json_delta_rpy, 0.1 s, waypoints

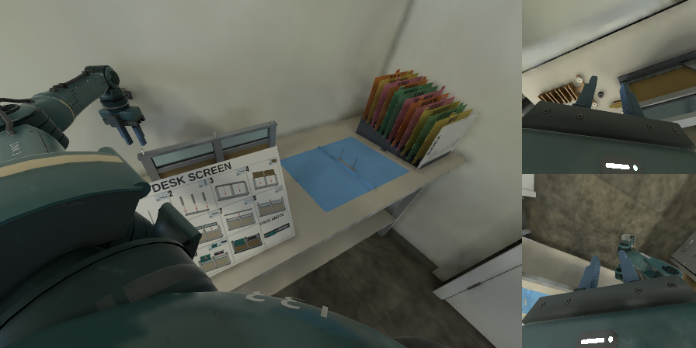R 276 -371 290, 0 0 -100, -96 -28 0, 34. L 236 769 207, 1 0 -100, 57 -82 1, 42. Base. Head 41 42. Camera 92 55 569, 56 49 -67, 66 -76 0

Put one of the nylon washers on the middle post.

{"right": {"position": {"x": 0.0, "y": 0.4, "z": -0.2}, "rotation": {"roll": 0.0, "pitch": 0.2, "yaw": 0.3}}, "left": {"position": {"x": -21.3, "y": 7.2, "z": -24.0}, "rotation": {"roll": 0.2, "pitch": 0.0, "yaw": 6.5}}, "base": {"forward": 0.3, "left": 0.3, "turn_left": 0.0}}
